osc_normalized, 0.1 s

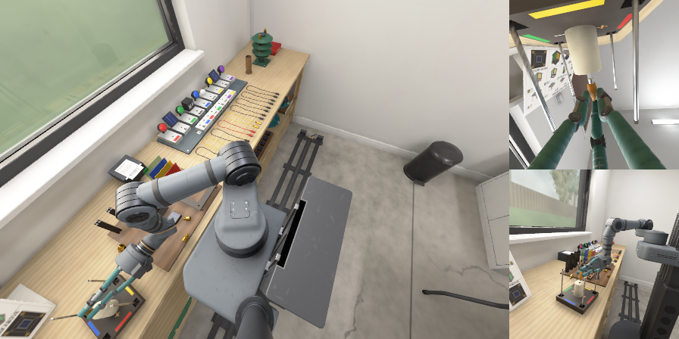R 393 383 143, 16 99 0, -83 13 -55, 17. Base. Camera -31 107 840, 23 -48 -85, -90 -43 0

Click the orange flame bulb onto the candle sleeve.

[-0.001, 0.000, -0.032, -0.004, -0.014, 0.004, 1.00, 0.000, 0.000, 0.000]
